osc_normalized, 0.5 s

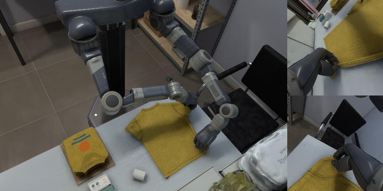R 435 193 43, 0 5 -100, 14 99 5, 0, tips 16 45 122, 21 59 126, 4 56 125, -12 52 122, -28 54 109. L 652 117 25, 9 2 -100, -6 100 1, 0, tips 18 -43 122, 23 -58 125, 4 -55 124, -12 -51 122, -28 -53 109. Base. Camera 875 -442 1070, -48 36 -80, 52 85 7

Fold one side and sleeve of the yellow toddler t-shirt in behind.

[-0.008, -0.218, 0.209, 0.132, -0.002, 0.086, 1.00, 0.000, 0.000, 0.000, 0.000, 0.000, 0.000, 0.000, 0.000, 0.000, 0.000, 0.000, 0.000, 0.000, 0.000, 0.000, -0.008, -0.071, 0.087, 0.132, -0.011, 0.000, 1.00, 0.000, 0.000, 0.000, 0.000, 0.006, -0.003, 0.003, 0.008, -0.002, 0.000, 0.006, 0.000, 0.000, 0.000, 0.000, 0.000, 0.000, 0.000]
